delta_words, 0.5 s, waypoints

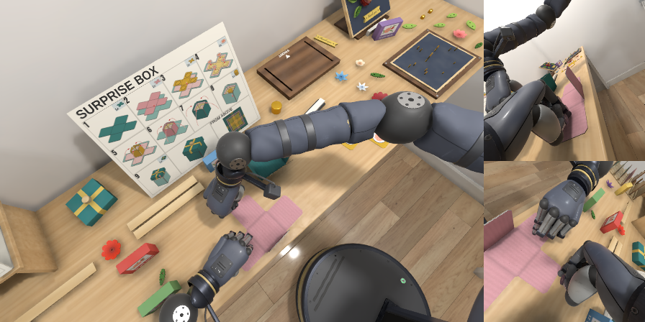R -57 613 152, 18 97 19, -63 26 -74, 0, tips 21 44 80, 17 48 125, 6 44 75, -10 40 66, -22 39 59. L -21 642 47, 33 86 38, -56 51 -65, 0, tips 21 -44 80, 18 -44 123, 6 -43 75, -10 -40 66, -23 -39 60. Base. Camera 653, -6 91 41, 100 6 0

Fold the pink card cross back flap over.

R left 14 down 6 away 14 tipaway 0t500500500i499501500m500500500r500500500l500500500 L down 10 tipnear 1t500499500i499502499m500500500r500500500l500501500 B500500500
